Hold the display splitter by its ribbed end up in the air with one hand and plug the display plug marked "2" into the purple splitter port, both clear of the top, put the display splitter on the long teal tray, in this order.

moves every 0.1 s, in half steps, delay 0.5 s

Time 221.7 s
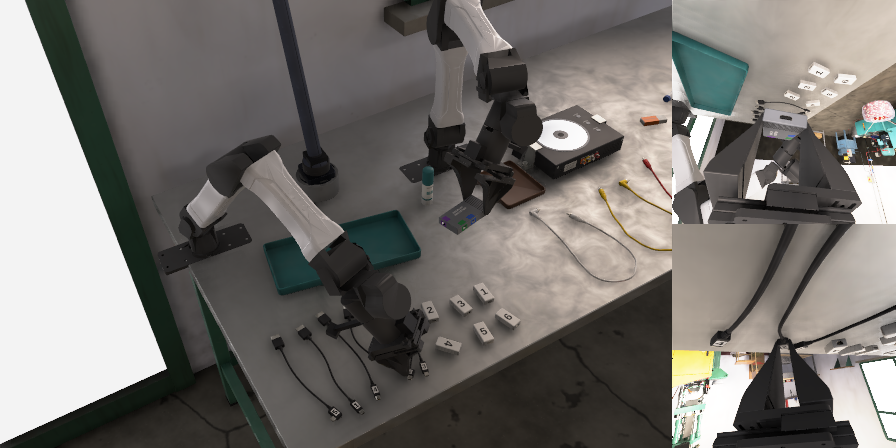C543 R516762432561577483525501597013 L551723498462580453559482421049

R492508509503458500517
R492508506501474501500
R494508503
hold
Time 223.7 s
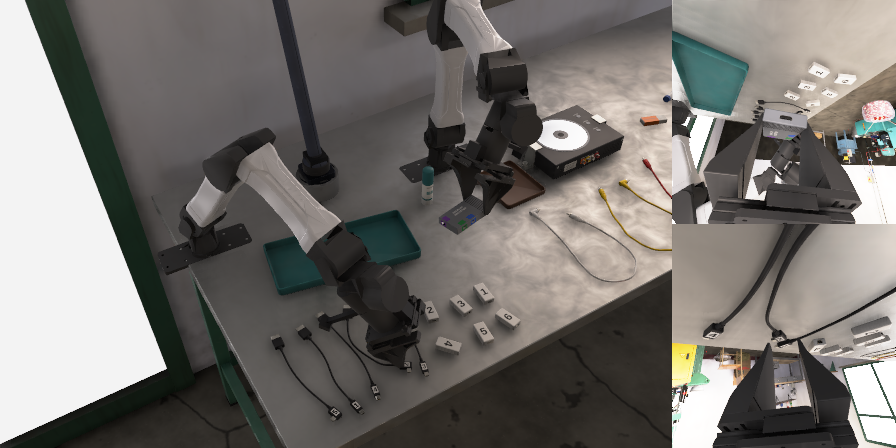C543 R515759437559579484526500596034 L551723498462580453559482421049

R504488498497566497500
R504488498499568499500
R507492498499568499500
R506500500499566501500
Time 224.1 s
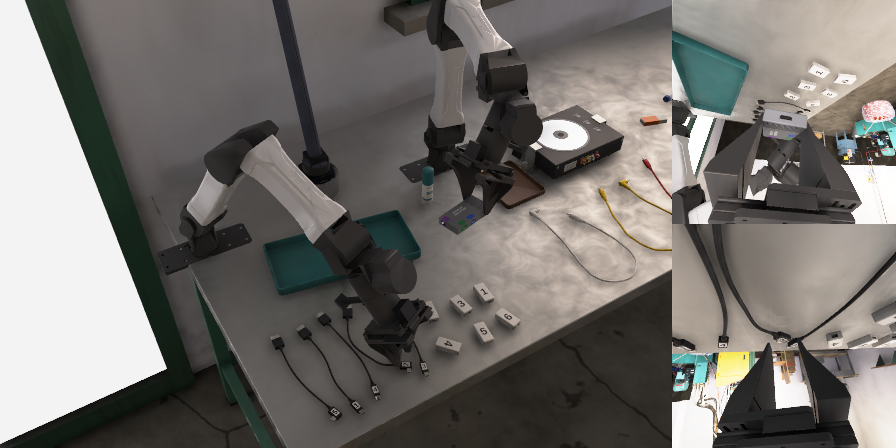C543 R515759437548580465558501581034 L551723498462580453559482421049

R500510503500566503500
R499512504502568504500
R499510504502566504500
R499506504500556503500
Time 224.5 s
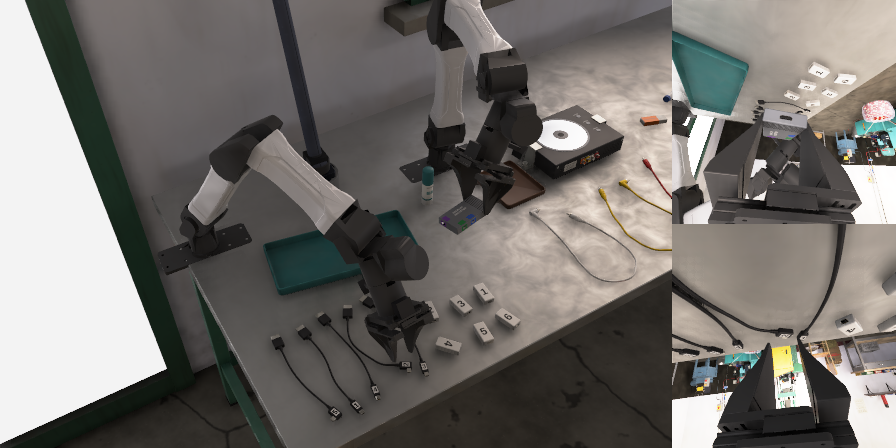C543 R515758437531579448585501553034 L551723498462580453559482421049

R500504503500544503500
R500504503500526503500
hold
hold
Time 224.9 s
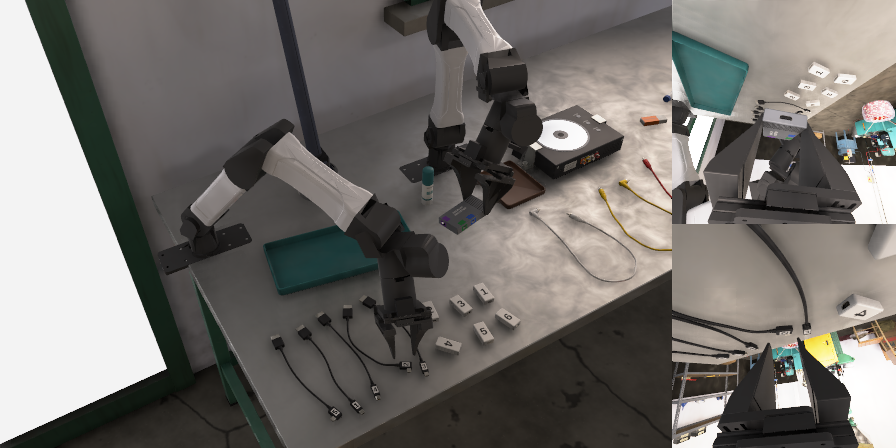C543 R515758438509580440599501516034 L551723498462580453559482421049

R501508501499502501500
hold
hold
R500520503501498501497
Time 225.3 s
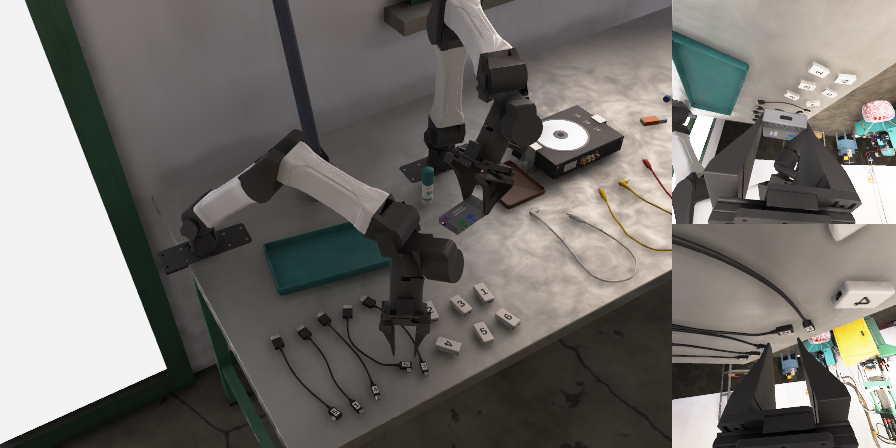C543 R515758438494580440600502492034 L551723498462580453559482421049

R502532504503494503500
R500542508504492504500
R499544510504490504500
R499540507
R499534507504494501500
hold
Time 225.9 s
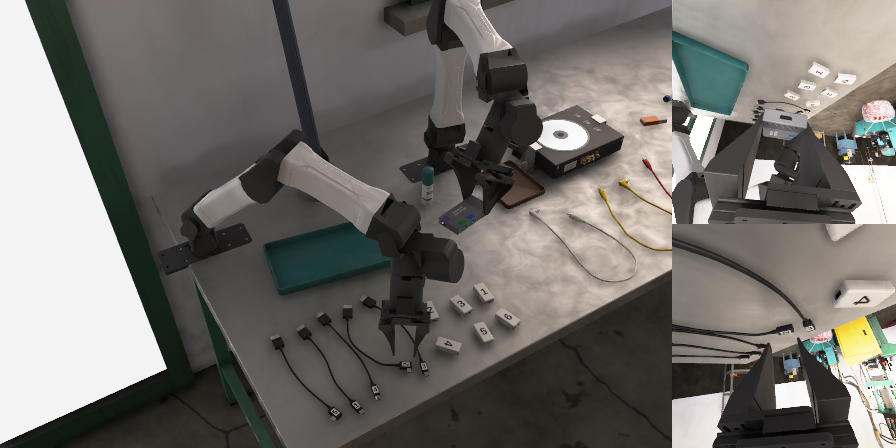C543 R515758438494580440600501491031 L551723498462580453559482421049

R502522507504496501500
hold
R502520507
R502520507504498501469
